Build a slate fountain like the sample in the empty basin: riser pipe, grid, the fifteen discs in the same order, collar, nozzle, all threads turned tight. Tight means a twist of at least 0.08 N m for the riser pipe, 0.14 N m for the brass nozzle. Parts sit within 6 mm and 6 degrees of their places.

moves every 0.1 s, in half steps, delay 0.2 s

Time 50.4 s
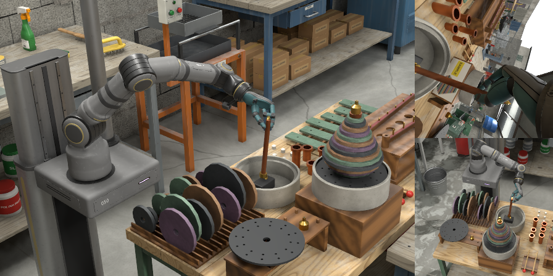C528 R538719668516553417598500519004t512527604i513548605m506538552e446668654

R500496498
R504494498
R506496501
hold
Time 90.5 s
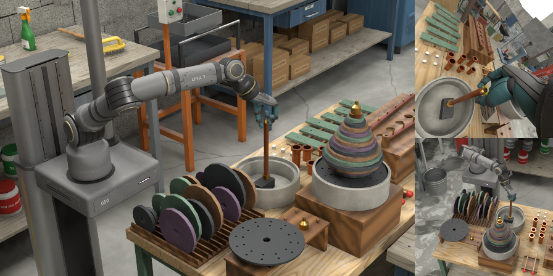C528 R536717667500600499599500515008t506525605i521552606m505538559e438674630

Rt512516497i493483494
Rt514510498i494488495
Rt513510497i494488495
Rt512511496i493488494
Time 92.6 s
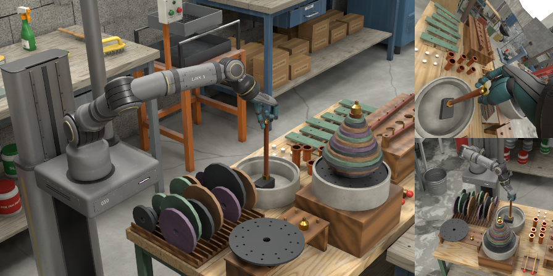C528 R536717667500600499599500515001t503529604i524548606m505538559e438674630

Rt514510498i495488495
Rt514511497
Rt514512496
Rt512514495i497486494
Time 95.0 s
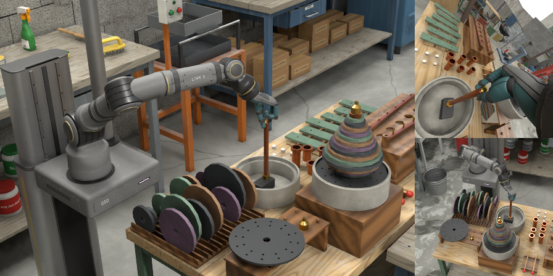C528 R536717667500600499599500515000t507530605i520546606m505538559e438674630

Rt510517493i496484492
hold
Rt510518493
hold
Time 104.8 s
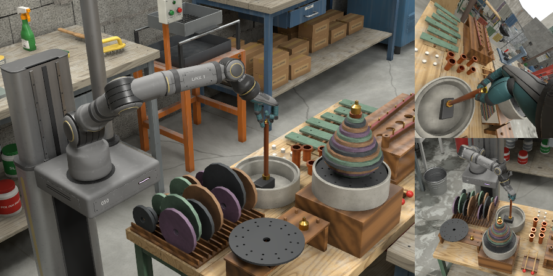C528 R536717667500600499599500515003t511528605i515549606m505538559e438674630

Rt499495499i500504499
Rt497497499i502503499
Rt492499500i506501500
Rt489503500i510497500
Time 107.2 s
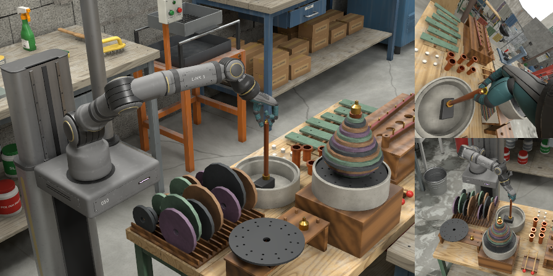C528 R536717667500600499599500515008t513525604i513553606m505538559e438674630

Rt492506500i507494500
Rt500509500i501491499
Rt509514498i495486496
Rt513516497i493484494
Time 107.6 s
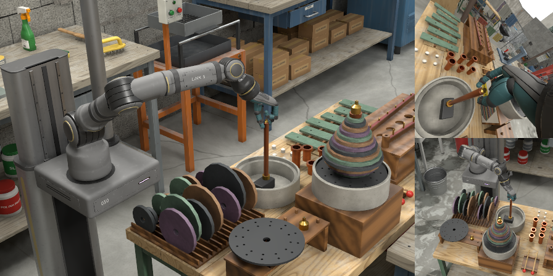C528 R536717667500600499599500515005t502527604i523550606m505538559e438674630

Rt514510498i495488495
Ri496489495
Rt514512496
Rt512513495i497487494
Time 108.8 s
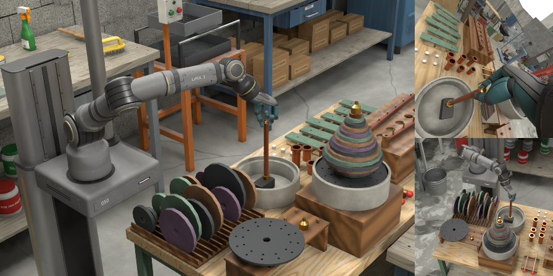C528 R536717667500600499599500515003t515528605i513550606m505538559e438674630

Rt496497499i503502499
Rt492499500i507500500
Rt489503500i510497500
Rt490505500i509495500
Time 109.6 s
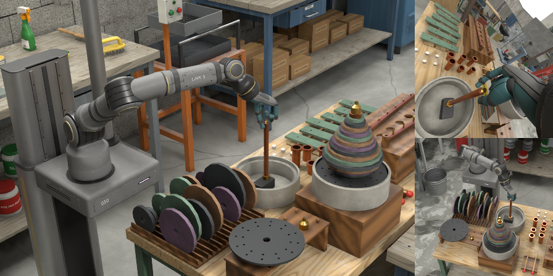C528 R536717667500600499599500515003t502528604i524549606m505538559e438674630

hold
Rt513511497
Rt512513495i497487494
Rt511515494i497486493
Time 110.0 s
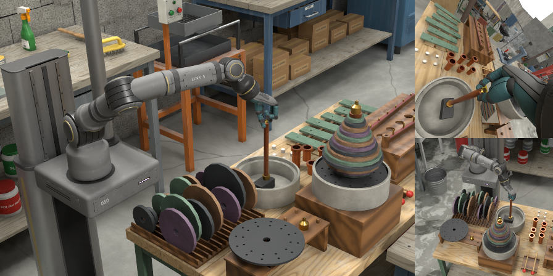C528 R536717667500600499599500515000t506530605i520547606m505538559e438674630

Rt510516493i497485492
Ri498484493
Rt509518493
hold
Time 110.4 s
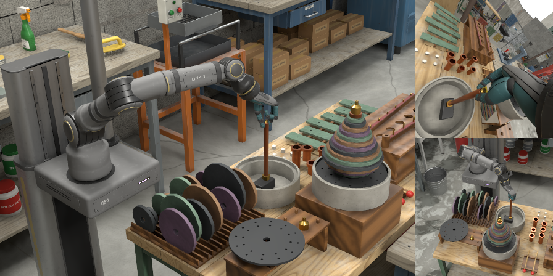C528 R536717667500600499599500515002t510528605i517549606m505538559e438674630

Rt500500499i498500500
Rt500497500i497503500
Rt500495499i497504499
Rt498496499i500503499
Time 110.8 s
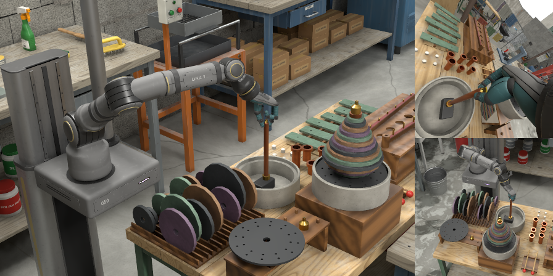C528 R536717667500600499599500515004t514528605i515550606m505538559e438674630

Rt494498500i505501500
Rt490502500i510498500
Rt489505500i510495500
Rt494507500i506494500
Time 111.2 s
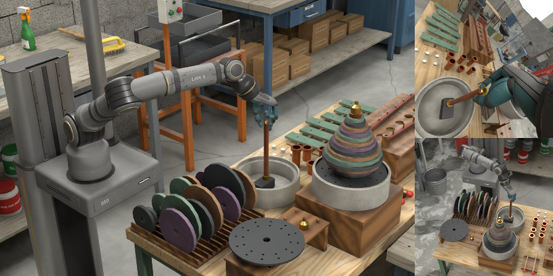C528 R536717667500600499599500515010t512523604i514554605m505538559e438674630

Rt502510499i499490498
Rt510514498i494485496
Rt512515497i493484494
Rt513510498i495488495
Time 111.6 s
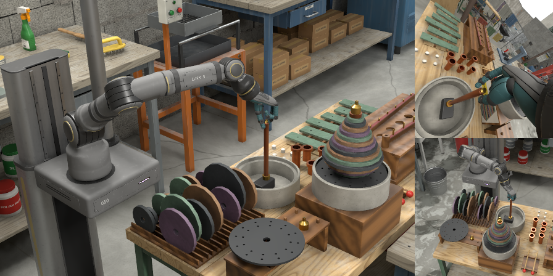C528 R536717667500600499599500515000t503530604i523547606m505538559e438674630

Ri497489495
Rt514513496i500489495
Rt512514495i497487494
Rt511515494i497485493
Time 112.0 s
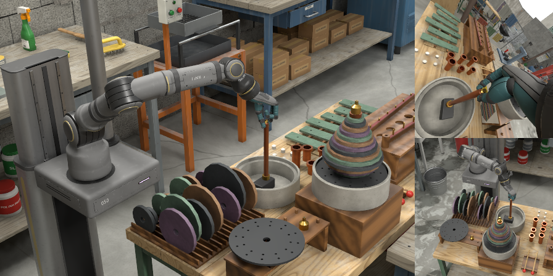C528 R536717667500600499599500515000t506530605i519547606m505538559e438674630

Rt509516493i498483493
hold
Rt506518493
Rt505518493
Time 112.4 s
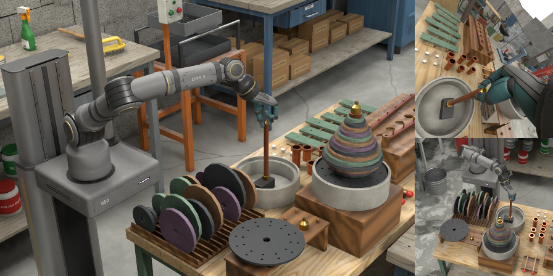C528 R536717667500600499599500515003t513528605i515550606m505538559e438674630

Rt500498499i495501499
Rt500495499i495504499
Ri496504499
Rt496497500i502502500
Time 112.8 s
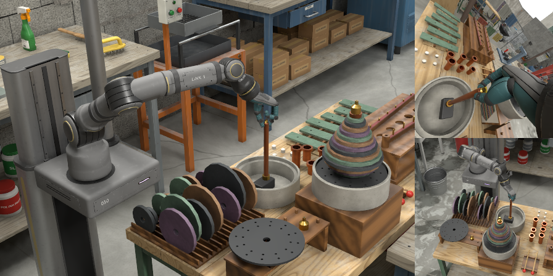C528 R536717667500600499599500515005t513527604i515551606m505538559e438674630

Rt491500500i507499500
Rt488504500i510496500
Rt491506500i508494500
Rt499508500i503492499
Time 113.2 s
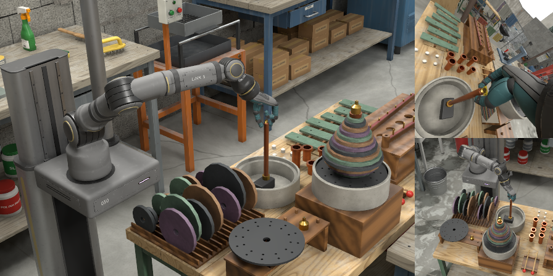C528 R536717667500600499599500515009t508524604i518553606m505538559e438674630

Rt507513499i496488497
Rt512516497i493484494
Rt514510498i494488495
Ri496489495
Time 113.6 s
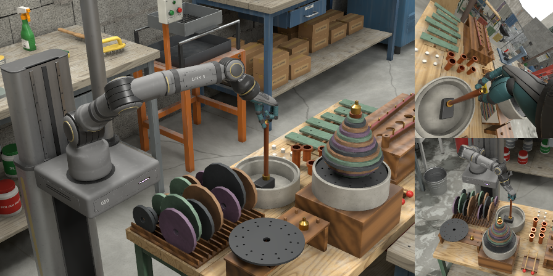C528 R536717667500600499599500515000t504532604i522546605m505538559e438674630

Rt514511496
Rt513513495
Rt511515494i497486493
Rt509516494i497484493
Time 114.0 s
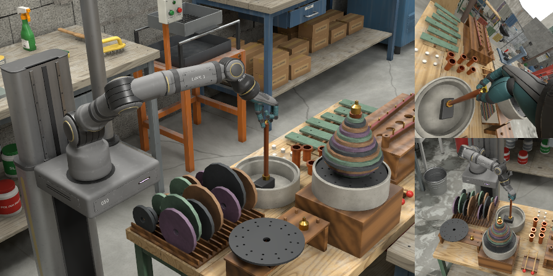C528 R536717667500600499599500515001t508529605i519548606m505538559e438674630

Rt509517493
Rt508518493
Ri500482493
Rt503499500i497501500
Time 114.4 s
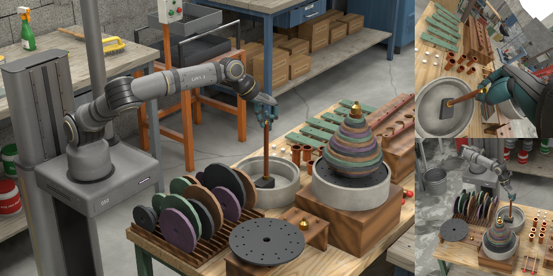C528 R536717667500600499599500515002t511529605i516549606m505538559e438674630

Rt503496500i496504500
Rt503495499i496505499
Rt499496499i500503499
Rt494499500i506500500
Rt490503500i510497500
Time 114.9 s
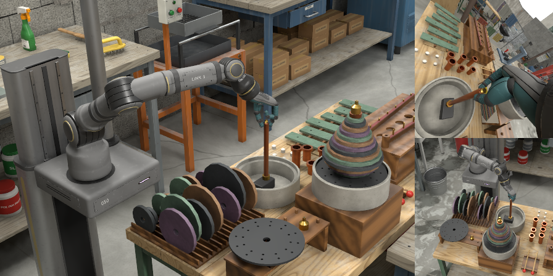C528 R536717667500600499599500515007t513525604i513553606m505538559e438674630

Rt490505500i510495500
Rt495507500i505493499
Rt504511499i498489498
Rt510515497i493484495
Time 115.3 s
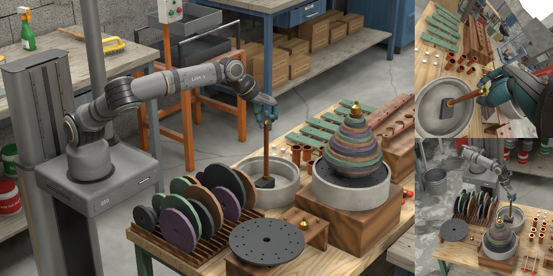C528 R536717667500600499599500515006t504526604i522551606m505538559e438674630

Rt512515496i493484494
Rt513510498i495489495
Rt514510497
Rt514512496i496488494
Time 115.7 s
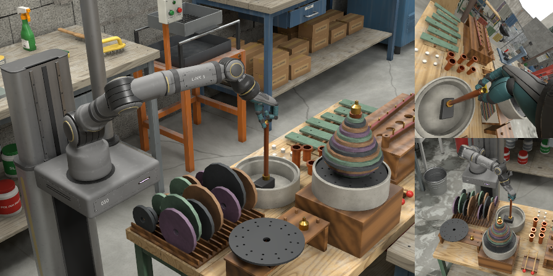C528 R536717667500600499599500515000t504532604i521545606m505538559e438674630

Rt513513495
Rt513514494i497486493
Rt512516494i497486493
Rt512516493i497486493
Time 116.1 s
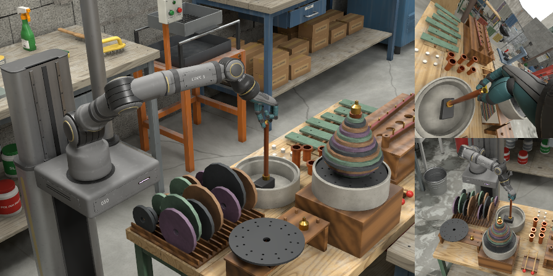C528 R536717667500600500599500515000t506530604i519546606m505538559e438674630

Ri496485493
hold
Rt505496500i492506500
Rt504493501i490509501
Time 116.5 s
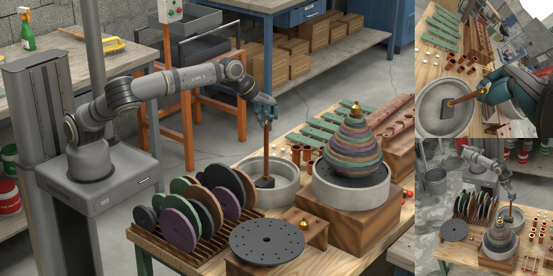C528 R536718667500600499599500515000t509530604i521546605m505538559e438674630

Rt502494500
Rt496497500i501503500
Rt490501500i507499500
Rt488504500i510496500
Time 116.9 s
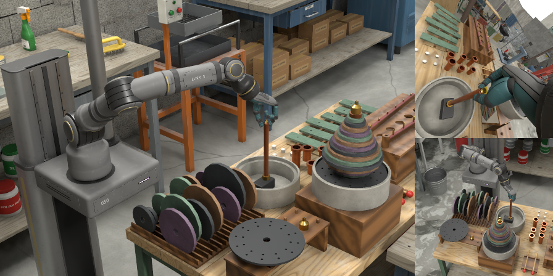C528 R536717667500600499599500515008t514525604i514553606m505538559e438674630

Rt492506500i507494499
Rt500509499i501491498
Rt509514498i495486496
Rt513516496i493484494
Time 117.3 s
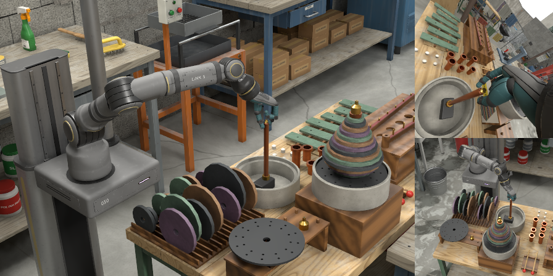C528 R536717667500600499599500515005t502527604i523550606m505538559e438674630

Rt514510498i495488496
Ri497489496
Rt514512497
Rt513513496i497487494
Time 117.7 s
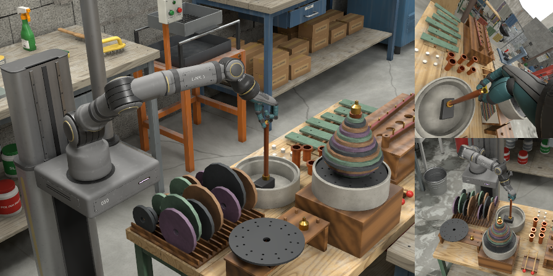C528 R536717667500600499599500515000t504531604i518546606m505538559e438674630

Rt513514495i496486493
Rt513514494
Rt513515494i498485493
Rt514517493
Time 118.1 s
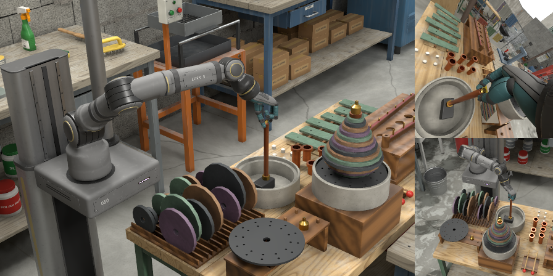C528 R536717667500600500599500515000t505531604i518547606m505538559e438674630

hold
Rt510515495i503487495
Rt510505498i501496498
Rt510496500i499505500
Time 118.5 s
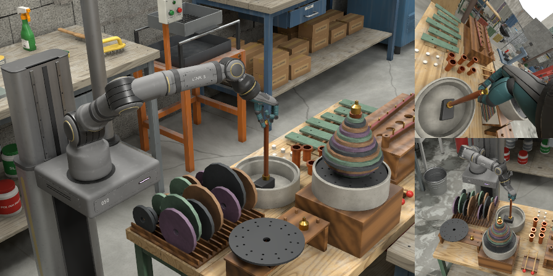C528 R537717668500600500599500515002t504529603i513547605m505538559e438675630

Rt509494501i497506500
hold
Rt501497501
Rt499499500i500501500
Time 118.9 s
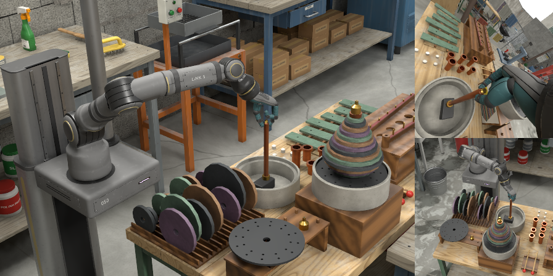C528 R536717667500600499599500515007t512525604i513552606m505538559e438674630

Rt499500500
Rt500501500m500500501
Ri500501500m500500502
hold
Ri500501500
Rt499496501i500506501m500500505
Rt499485502i500516502m499503520
Rt500476501i503527500m498521537
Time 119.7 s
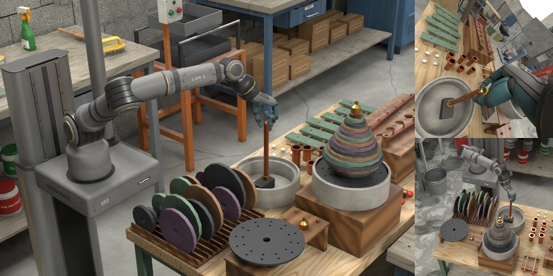C528 R536717667500600499599500515010t513524604i513555606m505538561e438674630

Rt501474499i504525498m498542539
Rt501481498i504517497m499548524
Rt500487498i503510498
Rm500517500
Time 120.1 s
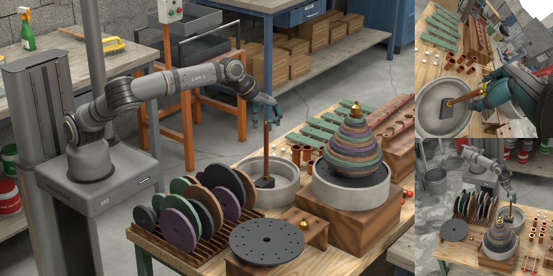C528 R536717667500600499599500515052t513503606i515579607m503555598e438674630

Rm500506499
hold
Rt500499500
hold
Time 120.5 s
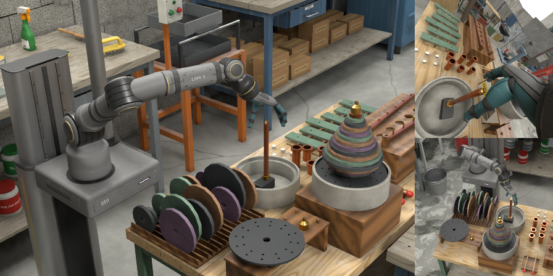C528 R536717667500600499599500515081t513490603i518589604m503590605e438674630

hold
R498476498502498500500t500503501i500493501m500496500
R498456496500496498500t500508501i500488501m500491500
R494454483494482495500t500512501i500486501m500488500
R489470469487468493500t500512500i500488500m500488500
R486490456479454490500t500511500i500488500m500488500e484522464
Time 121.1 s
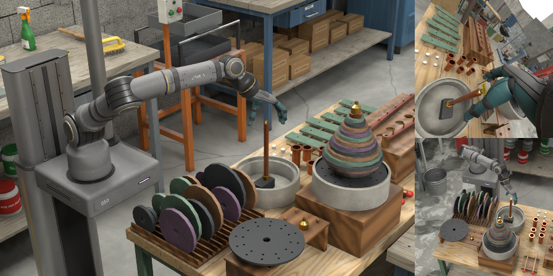C528 R536714667500600500599500516079t513493604i518582605m503586605e438674631

R483504450473446489500t500511500i500489500m500488500e484530458
R481512446469442491500t500513500i500488500m500488500
R481514446467440493500t500512500i500490500m500488500
R482516444464440496500t500511500i500494500m500490500
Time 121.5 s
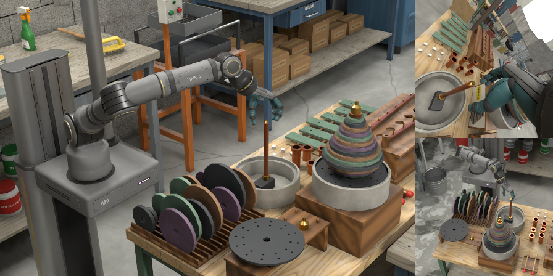C528 R534711660507599490592498539049t513507605i518567605m503571605e435677626

R482516444464442498500t500503500i500496500m500495500
R482516444462442502500t500503500m500497500
R482516442459444504500i500497500
R481518436459444506500t500508498i500494498m500497499
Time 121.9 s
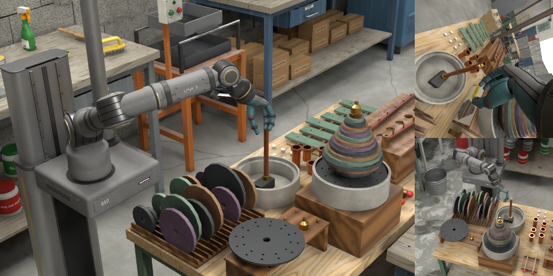C528 R532714650517595473573507569026t513519605i518558605m503558605e433681620

R477520429457446508500t500502500i500499500m500499500e497516488
R476522423457448510500i500502500e495514487
R474524417455450511500e493510489
R473526409454452515500e491506491
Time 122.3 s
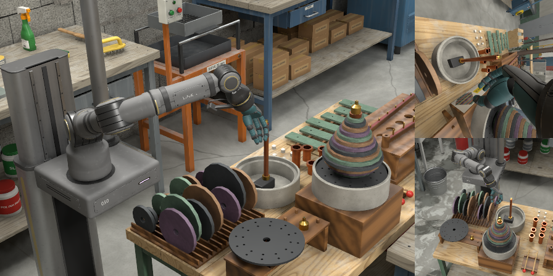C528 R529717639526587458546527585018t513524604i518553604m503556605e433684618

R470528400452454517500e487504491
R467530392452456519500e483504488
R466532386450458519500
R466532382450460521500
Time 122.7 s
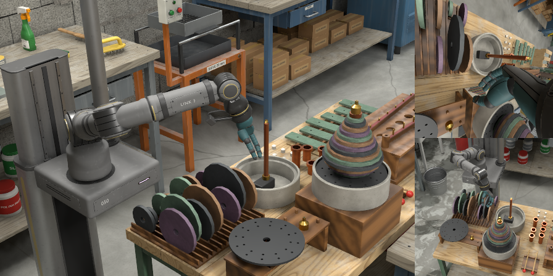C528 R524721623534576444517553583022t513522605i518556605m503557605e431686616

R466532382450462521500
R467532388454468521500
R470536400458472520500e485506488
R477548427468480517500
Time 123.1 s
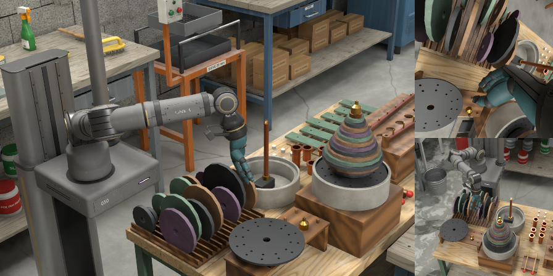C528 R519726602541562433490576564022t513522605i518556605m503557605e427686614

R487560454479488510500
R494562477
R497556492496498502500
R498536498
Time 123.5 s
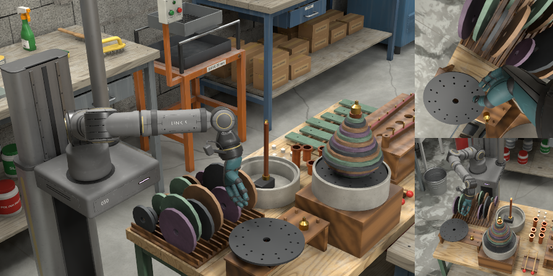C528 R515734588545551427474586544022t513522605i518556605m503557605e425687612

hold
hold
hold
hold
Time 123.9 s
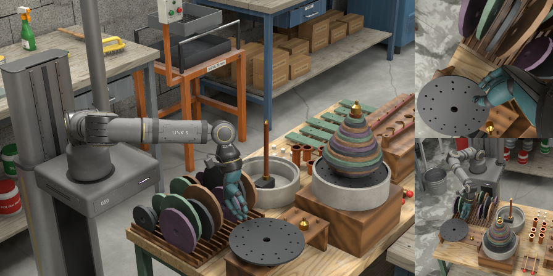C528 R515742587545550426473586542022t513522605i518556605m503557605e425689611

hold
R500500500
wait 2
R500514500
R502528498e505518494
R507534493
R512530483
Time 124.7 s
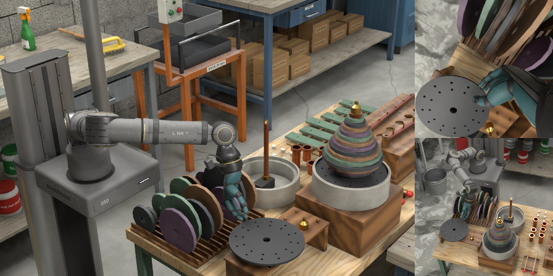C528 R515743587545550426473586543022t513522605i518556605m503557605e425689611

R515518475
R515508475
R510502483
hold
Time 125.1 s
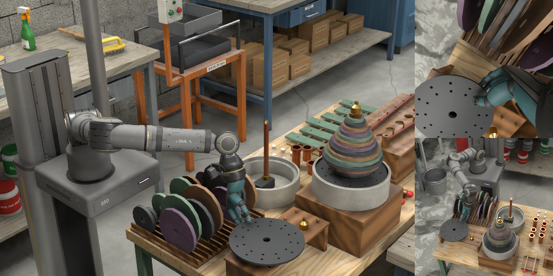C528 R517748584545550427473586543022t513522605i518556605m503557605e427693611

R500498496
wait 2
Rt500504500i500498500m500497500
Rt500506500i500496500m500495500
Ri500496500m500495500
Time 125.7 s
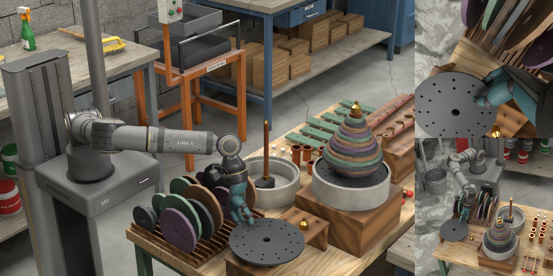C528 R518748582545550427473586543022t513522605i518556605m503556605e429694611

Rt500505500i500496500m500495500
Rt500505500i500495500m500495500
Rt500505500m500495500
Rt500505500i500495500m500495500
